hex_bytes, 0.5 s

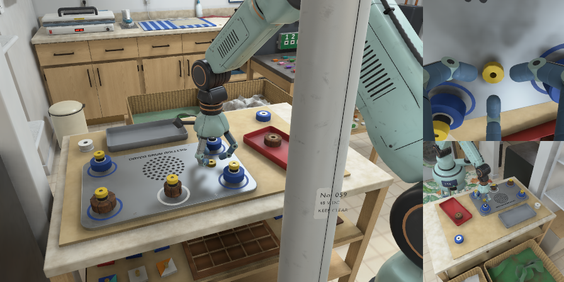R -2 482 725, 0 100 -1, 51 0 86, 40, tips 0 -28 133, 25 14 132, -24 14 133. Base. Camera 524, 0 50 86, 100 0 0

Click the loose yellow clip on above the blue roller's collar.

7F880D8A4800800800C8480083F8007CE7E77FF82F7D8802800800800
